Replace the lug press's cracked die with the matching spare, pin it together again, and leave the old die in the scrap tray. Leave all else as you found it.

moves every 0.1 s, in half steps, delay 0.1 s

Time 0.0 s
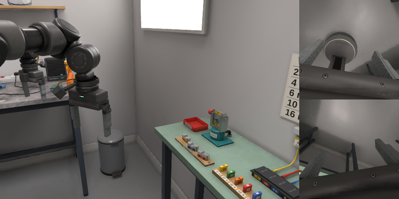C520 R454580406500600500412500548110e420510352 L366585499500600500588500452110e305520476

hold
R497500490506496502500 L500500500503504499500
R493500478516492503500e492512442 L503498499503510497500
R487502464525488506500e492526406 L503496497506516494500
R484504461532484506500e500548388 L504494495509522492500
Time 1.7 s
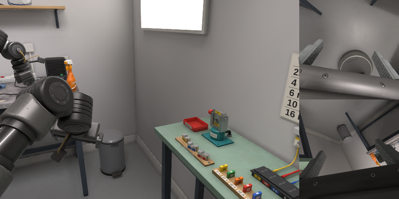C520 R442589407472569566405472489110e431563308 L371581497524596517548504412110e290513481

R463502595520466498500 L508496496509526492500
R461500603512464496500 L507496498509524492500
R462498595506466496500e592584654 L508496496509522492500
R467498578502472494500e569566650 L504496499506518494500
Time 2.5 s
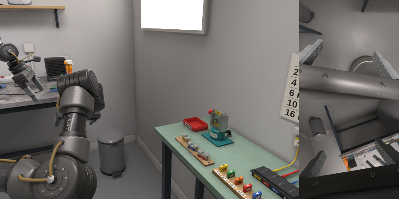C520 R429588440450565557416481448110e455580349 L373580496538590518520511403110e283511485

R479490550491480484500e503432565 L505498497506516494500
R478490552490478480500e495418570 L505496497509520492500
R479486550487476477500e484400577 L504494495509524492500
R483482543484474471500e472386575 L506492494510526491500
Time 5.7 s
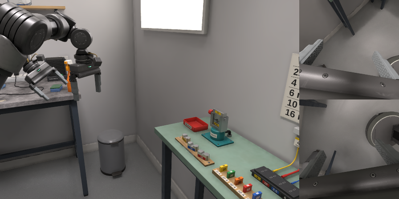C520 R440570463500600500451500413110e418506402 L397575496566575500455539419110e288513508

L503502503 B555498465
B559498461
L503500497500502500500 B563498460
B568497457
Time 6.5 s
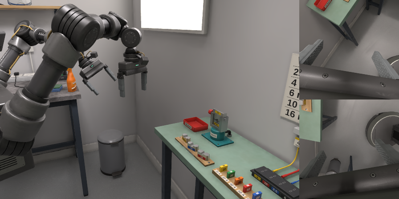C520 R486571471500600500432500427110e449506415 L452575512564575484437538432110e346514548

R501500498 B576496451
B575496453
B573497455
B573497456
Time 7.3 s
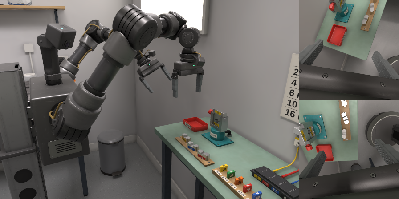C520 R539571465500600500415500448110e488506421 L517576514557575467421538452110e426514577

L496498499 B553498468
B547498471
B542498473
B535499479
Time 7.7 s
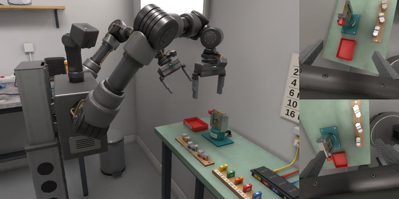C520 R557571459500600500410500457110e503506421 L540576510553575462417538460110e457514582

B528499484
R497496503 L495498503 B521499488
B514499491
R496498501 B507499495
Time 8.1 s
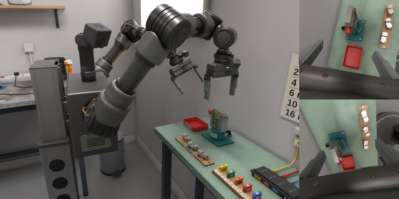C520 R566571456500600500408500461110e512506420 L552576508552575459415538463110e474514584

hold
hold
hold
hold
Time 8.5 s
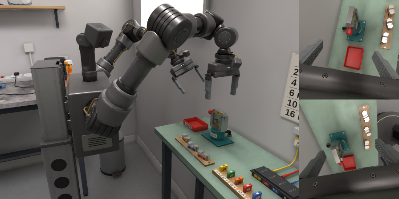C520 R566570456500600500408500461110e513506421 L552575508552575459415538464110e476514584

hold
hold
hold
hold
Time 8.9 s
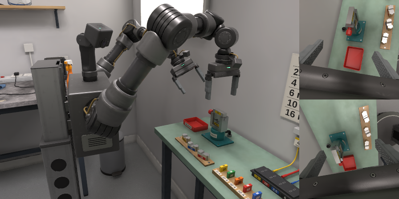C520 R567571456500600500408500461110e513506420 L553576507551575459415538464110e476514584

hold
hold
R506510515500500500460 L514520490500500500460 B500500500
R511522531500500500460 L529542478500500500460
R519534549500500500460 L545566467500500500460
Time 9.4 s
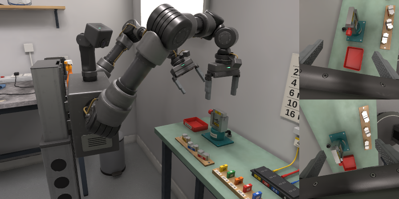C520 R567571457500600500408500461110e513506421 L553576507552575459415539464110e477514583

R525542557500500500460 L555576464501500498460
R525544563500500500460 L553578461503500499460e558544452
R521542562500500500469 L549572462e550544452
R520540560 L541560467e541540459
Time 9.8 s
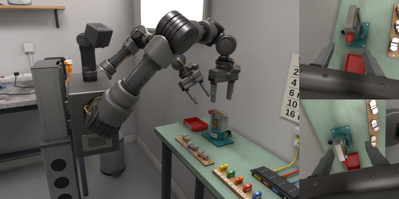C520 R571579468500600500408500461061e520511428 L563591500552575460415539464056e489523575

R519540557 L532546475e531534470
R516532548 L525534483e524526479
R512522534 L520528486e518522483
R505510516 L510518491
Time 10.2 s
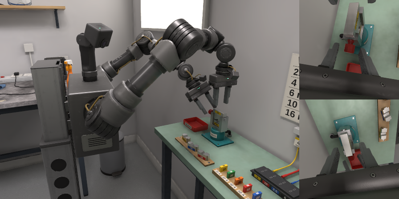C520 R575587479500600500408499461045e525516437 L571602494552576460415539464045e496530568

hold
hold
L500498500500500500460
L500500500500500500460
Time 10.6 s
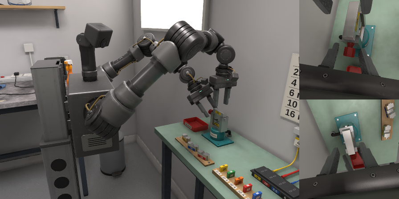C520 R576588481500600500408500461045e526517439 L572604493552576460415539465045e497532567

L500500500500500500460
L500500500500500500468
hold
hold
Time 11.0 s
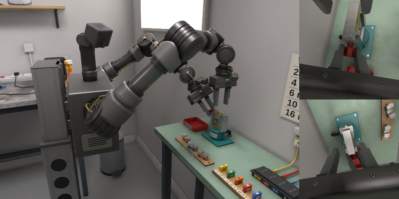C520 R576588481500600500408500461045e526517439 L572604493552576460415539465022e497532567

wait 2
R500512500 L492500518
R500524500 L483500538
R499532502 L476498557
R501534503 L474498565e475488561
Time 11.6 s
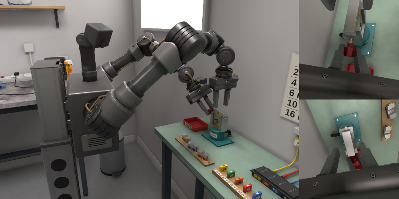C520 R576591481500600500408500461045e527518438 L570604496552575460415539464022e497531570

R499534502 L471498568e472488562
R500532500 L471500566e471490562
R498530499 L474500557e473494554
R500522500 L481500544e480498542
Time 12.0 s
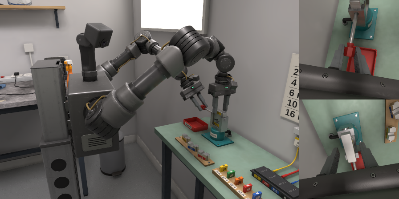C520 R576597481500600500408500461045e531521436 L565604510552575460415539465022e491529583

R500512500502500501500 L489500526e487498525
hold
L500500500
R501500498500500500460
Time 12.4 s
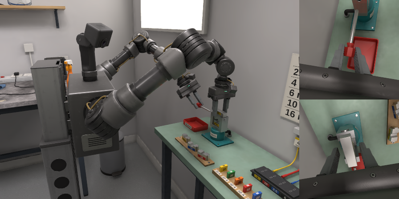C520 R576601481500600500408500461045e532523434 L562604516552575460415539464022e488529589

R500500500500500500460
R500500500500500500460
R498500499500500500462
hold
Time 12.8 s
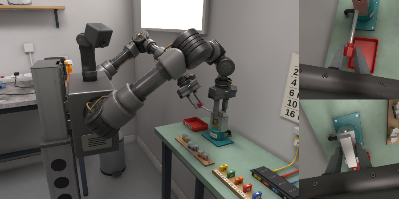C520 R576601481500600501408500461024e532523434 L562604516552576460415539464022e488529589

R500500500
hold
hold
R500482500 L469506498
R500462500 L436514497
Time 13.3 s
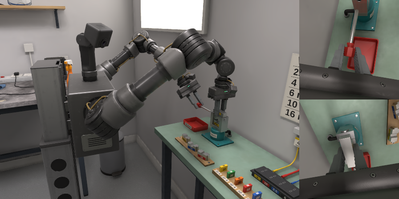C520 R576601481500600501408500461020e532523434 L562604516552576460415539464022e488529589

R500444500 L410518497e477484519
R498436499 L398520495e476480515
R499438485 L397522493e478480507
R501450466 L399528493e483484501
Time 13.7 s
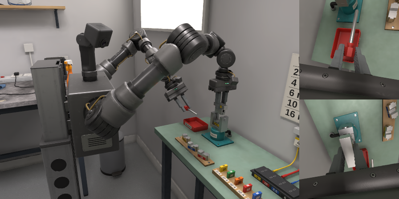C520 R576591481500600501408500461020e528519437 L544608515552575460415540464022e484526592

R502474433 L409542494e497496495
R502496408 L423556495e517510487
R502520393 L453564495e532526488
R501538397 L478560497e535536489
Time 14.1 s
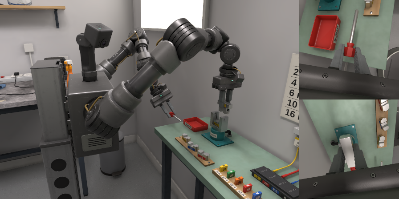C520 R576587466500600501408500461020e525515429 L526617514552575460415540464022e484525591

R499566422 L494538500
R500586451e522538436
R498602476e537556453 L499500502
R499604491e543566466
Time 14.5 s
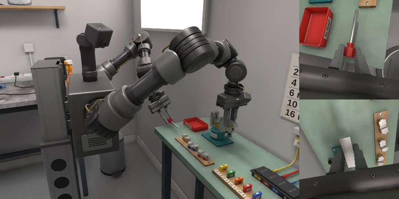C520 R576602452500600500408500461020e528521411 L525624514552575460415539465022e489530590

R498588499e537558479
R499566502e525538489
R497532501e511518498
R497508501
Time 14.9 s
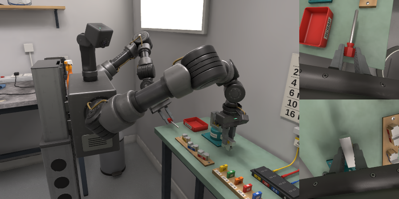C520 R576619451499600501408500461020e535532406 L525624514552576460415539465022e489530590

hold
hold
hold
R498508499
R497518501e510518495
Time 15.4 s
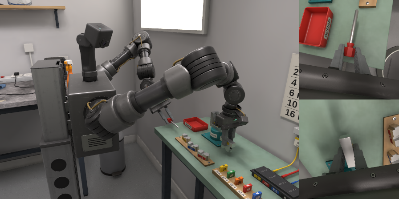C520 R576620451500600501408500461020e536533406 L525624514552576460415539465022e489530590

R498526499e515526494
R498526499500500500525e513526494
R498516499e508516496
hold
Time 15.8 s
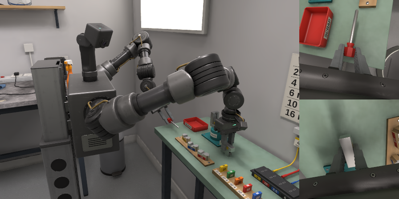C520 R576625451500600501408500461020e538537405 L525624514552576460415539465022e489530590

hold
hold
hold
R500500500
hold
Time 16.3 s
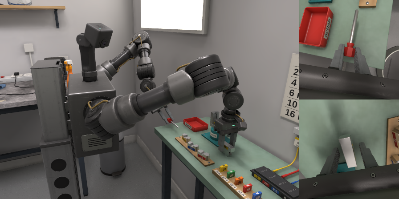C520 R576625451500600500408500461045e538538405 L525624514552576460415539465022e489530590

hold
R500472500
R500442500
R499412502
R497400501
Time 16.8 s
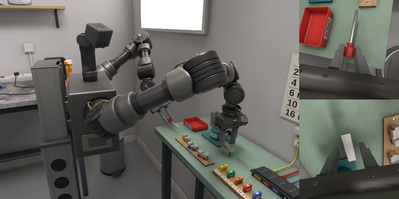C520 R576618451500600501408500461045e537535405 L525624514552576460415539465022e489530590

R499394508e465438528
R500400519e461430546
R500418544498500499500e469442566
R499436571e483462581
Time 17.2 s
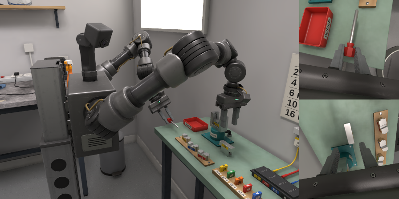C520 R576597454500600501408500461045e530524410 L525624514552576460415539465022e489530590

R499464590e498482588
R498484599e504496588
R499504590e508506577
R499518578
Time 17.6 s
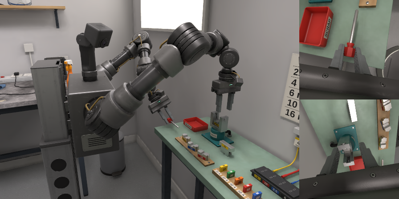C520 R576590472500600500408500461045e528518427 L525624514552576460415539464022e489530590

R500540549
R500558525
R501568504
R500568500
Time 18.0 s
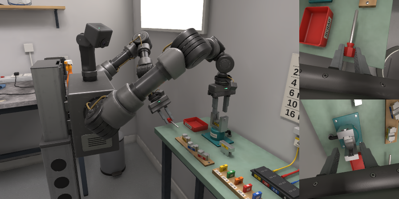C520 R576599481500600500408500461045e532523435 L525624514552575460415539465022e489530590

R501562498
R499552502
R498532499
R498512499
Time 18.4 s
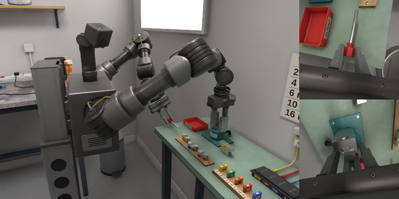C520 R576611481500600500408500461045e537530432 L525624514552576460415539465022e489530590

hold
R500498500500500500460
R500498500500500500460
R500500500500500500460
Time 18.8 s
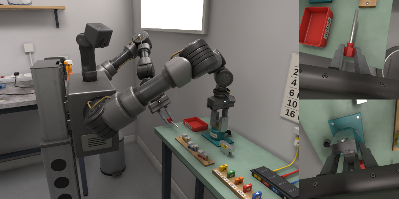C520 R576612481500600500408500461045e538531432 L525624514552576460415539464022e489530590

R500500500500500500460
hold
hold
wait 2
R500482500
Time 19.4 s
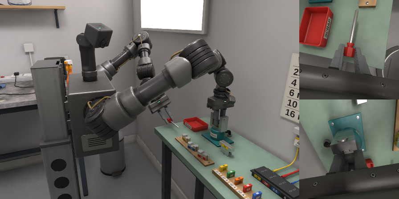C520 R576612481500600500408500461020e538531432 L525624514552576460415539465022e489530590

R500462500
R500446500
R500438500e473464512
R498434499
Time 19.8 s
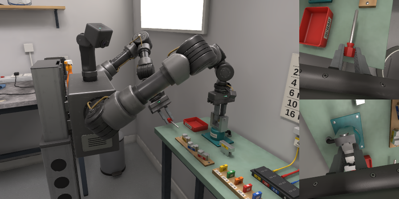C520 R576604481500600500408500461020e536528433 L525624514552576460415539465022e489530590

R497434503
R491444514e470468526
R483454530e467468535
R468476557e476480540
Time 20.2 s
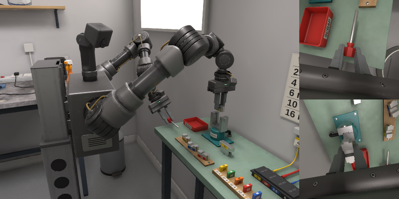C520 R575592483500600500408500461020e530520437 L525624514552576460415539465022e489530590

R453500581e488496547
R445514595500502500500e495506553
R446518598e495510558
R447530594e500518557
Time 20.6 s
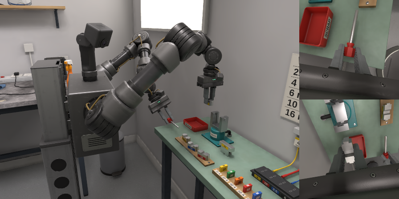C520 R565592499500600500407500462020e526518446 L525624514552576460415539465022e489530590

R450546585e508528551
R466572558e523540531
R483592532e535548514
R494590513e537548502
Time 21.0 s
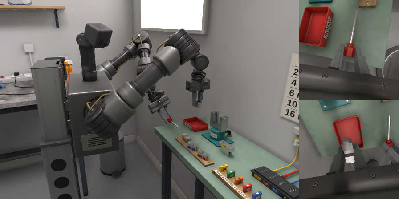C520 R557604514500600499407500462020e528524457 L525624514552575460415539464022e489530590

R497570501e528538497
R498536499 L498500499
hold
hold
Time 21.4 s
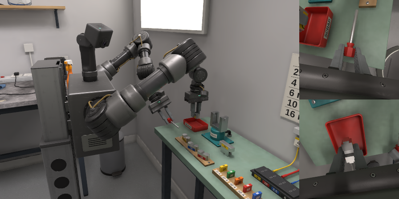C520 R556616515500600500407500462020e534532457 L525624514552576460415539465022e489530590

hold
hold
R499518502
R499538504
R499552504
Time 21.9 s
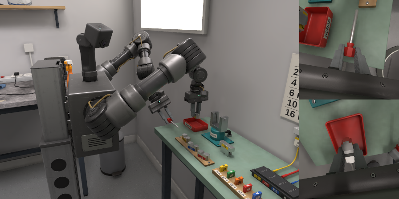C520 R556617515500600500407500462020e534532457 L525624514552576460415539465022e489530590

R499548502
R498538499
R498526499500498500511
R500514500
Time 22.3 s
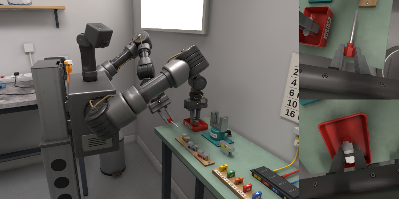C520 R556627516500600500407500462020e538538458 L525624514552576460415539465022e489530590

hold
hold
hold
hold
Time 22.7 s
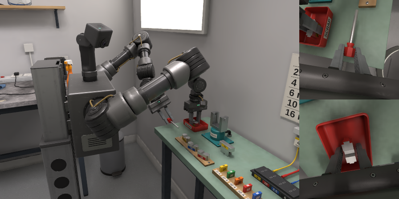C520 R556629516500600500408500462031e538540459 L525624514552576460415539465022e489530590

R498482499
R498466499
R500452500
R497446495500502500519
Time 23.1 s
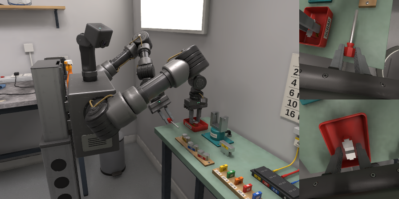C520 R556624516500600500408500462031e537538458 L525624514552576460415539465022e489530590

R487440470e483454463
R474444439e488450430
R464456414500502500500
R460472406500504500500
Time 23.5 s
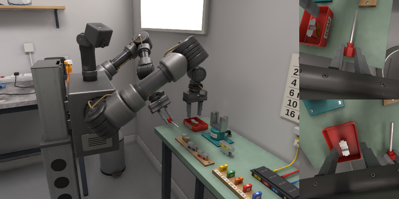C520 R553613508500600500407500462050e534529451 L525624514552575460415539464022e489530590

R459484404499506502500
R459494404499508502500
R457500401499508502500e494494399
R460506406500508500500e490498406
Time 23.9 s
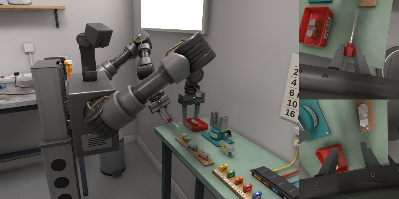C520 R545610488500600500406501467050e534525430 L525624514552575460415539464022e489530590

R469514428
R479522455499504502500
R490518480
hold
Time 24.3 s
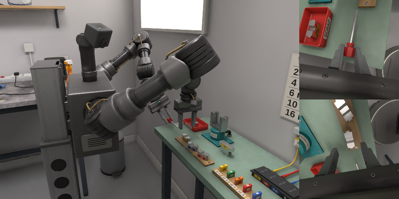C520 R539613475500600501405500470050e533526415 L525624514552576460415539465022e489530590

hold
hold
R500520500500500500487
R500540500
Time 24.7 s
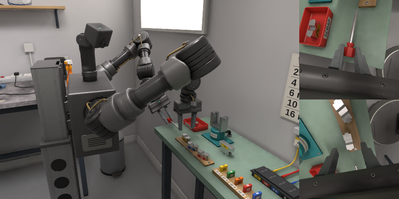C520 R539614475500600501405500470050e533527414 L525624514552576460415539465022e489530590

R502552501
R502552501
R500544500
R498532499
